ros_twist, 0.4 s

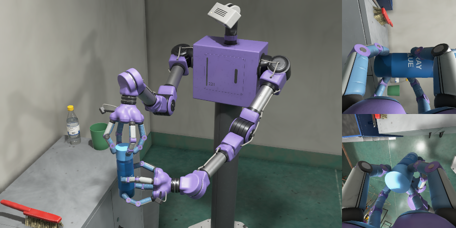R 806 -162 278, 38 6 -92, -74 62 -26, 64, tips 0 -41 179, 43 0 179, 0 43 179, -42 0 178. L 811 -155 125, 34 -94 0, 64 23 73, 85, tips 0 54 178, 51 4 177, -5 -51 177, -50 -6 177. Camera 1932 601 1089, -81 -40 -44, -44 90 -2

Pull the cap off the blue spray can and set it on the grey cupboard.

right_twist: {linear: {x: -0.003, y: -0.014, z: 0.091}, angular: {x: 0.00, y: 0.00, z: -0.02}}
right_gripper: {position: 0.049}
right_thumb: {thumb_x: 0.000, thumb_y: 0.000, thumb_z: 0.000}
right_index: {index_x: 0.000, index_y: 0.000, index_z: 0.000}
right_middle: {middle_x: 0.000, middle_y: 0.000, middle_z: 0.000}
right_ring: {ring_x: 0.000, ring_y: 0.000, ring_z: 0.000}
left_twist: {linear: {x: 0.000, y: 0.000, z: 0.000}, angular: {x: 0.00, y: 0.00, z: 0.00}}
left_gripper: {position: 0.070}
left_thumb: {thumb_x: 0.000, thumb_y: 0.000, thumb_z: 0.000}
left_index: {index_x: 0.000, index_y: 0.000, index_z: 0.000}
left_middle: {middle_x: 0.000, middle_y: 0.000, middle_z: 0.000}
left_ring: {ring_x: 0.000, ring_y: 0.000, ring_z: 0.000}
